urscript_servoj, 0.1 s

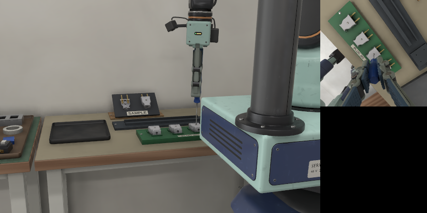R joints -40 21 -37 123 21 40 -77, 420 53 985, 2 1 -100, 92 -40 1, 16. Torso joints 408. Base. Camera -486 393 1179, 94 -24 -25, -25 -97 1
servoj([-0.6925, 0.3704, -0.6436, 2.1552, 0.3614, 0.6960, -1.3523])
rq_move(225)
set_torso([0.408])
set_base([0.000, 0.000, 0.0000])

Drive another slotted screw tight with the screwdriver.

servoj([-0.8253, 0.4127, -0.7964, 2.1551, 0.4485, 0.7156, -0.9023])
rq_move(255)
set_base([0.000, 0.000, -0.0001])
